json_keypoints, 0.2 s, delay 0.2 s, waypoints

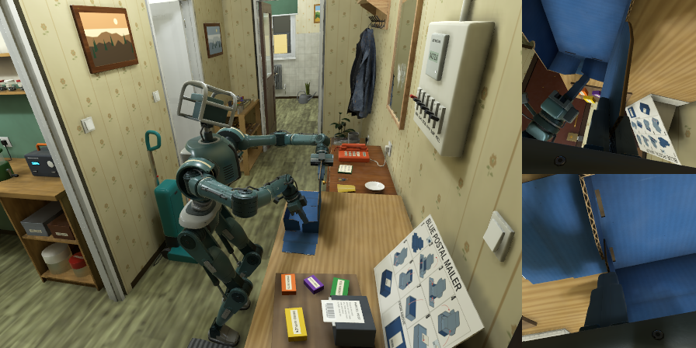R 485 -120 71, 42 0 -91, -1 100 0, 0. L 541 98 177, 1 -77 -63, 100 1 0, 3. Base. Camera 587 -1223 856, -23 87 -44, 97 22 -7
{"right": {"points": [434.5, -120.5, 180.1, 485.2, -130.0, 71.3, 485.0, -110.0, 71.3]}, "left": {"points": [540.3, 190.6, 252.6, 552.6, 97.8, 176.7, 529.5, 97.5, 176.7]}, "base": [0.0, 0.0, 0.000]}

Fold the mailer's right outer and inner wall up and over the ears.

{"right": {"points": [438.3, -130.3, 185.9, 487.4, -140.0, 76.3, 487.2, -119.5, 76.3]}, "left": {"points": [544.8, 189.6, 248.5, 555.4, 96.7, 172.6, 535.3, 96.5, 172.7]}, "base": [0.0, 0.3, 0.000]}
